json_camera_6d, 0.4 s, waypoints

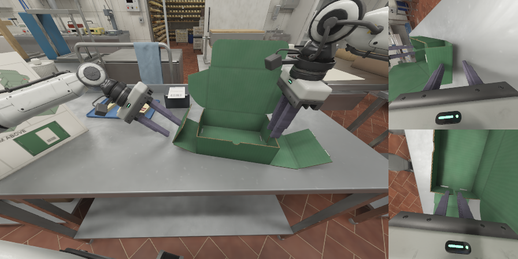R 247 2 402, 0 73 68, 16 -67 73, 26. L -81 -7 463, 74 52 43, -68 57 46, 58. Base. Head 13 41. Camera 1168, 0 -75 -66
{"right": {"position": [0.247, 0.002, 0.402], "rotation": [-0.988, -0.106, 0.114, 0.156, -0.670, 0.726], "gripper": 0.026}, "left": {"position": [-0.081, -0.007, 0.463], "rotation": [0.008, 0.633, -0.774, -0.676, 0.573, 0.462], "gripper": 0.058}, "base": [0.000, 0.000, 0.000], "head": [0.219, 0.721]}

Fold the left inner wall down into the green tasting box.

{"right": {"position": [0.248, 0.014, 0.411], "rotation": [-0.987, -0.107, 0.117, 0.159, -0.667, 0.728], "gripper": 0.026}, "left": {"position": [-0.035, -0.011, 0.444], "rotation": [0.028, 0.508, -0.861, -0.509, 0.749, 0.425], "gripper": 0.058}, "base": [0.000, 0.000, 0.000], "head": [0.219, 0.721]}
